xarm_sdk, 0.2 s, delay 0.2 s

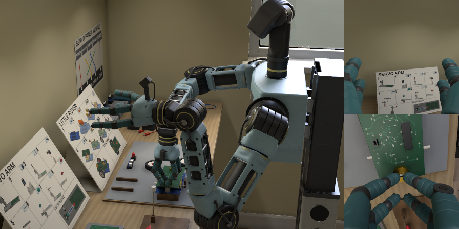R 392 7 91, 1 7 -100, -99 16 0, 3, tips 18 -10 130, 19 10 131, -19 10 131, -19 -10 131. L 470 374 485, 98 -19 -7, -19 -98 3, 112, tips 19 66 131, 19 -66 131, -19 -66 131, -19 66 131. Base. Camera 82 1598 980, 17 -91 -37, -98 -18 0
right.set_servo_cartesian([391.6, 6.8, 91.2, 179.9, 4.3, -99.3])
right.set_gripper_position(24)
right.move_thumb(18.1, -9.6, 130.4)
right.move_index(18.6, 9.7, 130.6)
right.move_middle(-18.6, 10.2, 131.0)
right.move_ring(-18.6, -9.8, 131.2)
left.set_servo_cartesian([469.6, 373.5, 485.2, 155.1, -85.5, 13.8])
left.set_gripper_position(850)
left.move_thumb(18.6, 66.1, 131.0)
left.move_index(18.6, -66.1, 131.0)
left.move_middle(-18.6, -66.1, 131.0)
left.move_ring(-18.6, 66.2, 131.0)
base.move(0.0, 0.0, 0.0)

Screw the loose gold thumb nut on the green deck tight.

right.set_servo_cartesian([406.9, -6.0, 84.8, 179.8, 4.7, -164.0])
right.set_gripper_position(32)
right.move_thumb(18.7, -10.1, 131.2)
right.move_index(18.6, 10.9, 131.4)
right.move_middle(-18.6, 10.5, 130.8)
left.set_servo_cartesian([470.3, 373.2, 485.3, 156.1, -85.6, 12.8])
